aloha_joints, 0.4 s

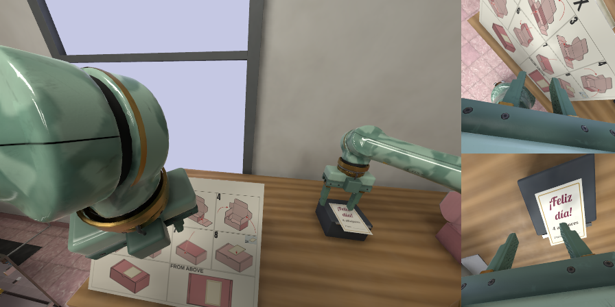R joints 101 101 -83 113 134 -118 95, 341 -515 125, 0 3 -100, -67 -74 -2, 69. L joints 125 11 -79 118 134 -116 149, 374 -26 262, 39 -8 -92, 1 -100 10, 40. Torso joints 269. Base. Camera 176 -44 484, 79 -42 -44, -47 -88 0
[2.188, 0.185, -1.387, 2.057, 2.333, -2.017, 2.601, 0.36, 1.755, 1.758, -1.453, 1.972, 2.345, -2.066, 1.651, 0.63, 0.269, 0.000, 0.000, 0.000]

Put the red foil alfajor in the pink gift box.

[2.188, 0.186, -1.386, 2.058, 2.334, -2.016, 2.601, 0.36, 1.697, 1.465, -1.417, 1.911, 2.336, -2.035, 2.004, 0.63, 0.269, 0.000, 0.000, 0.000]
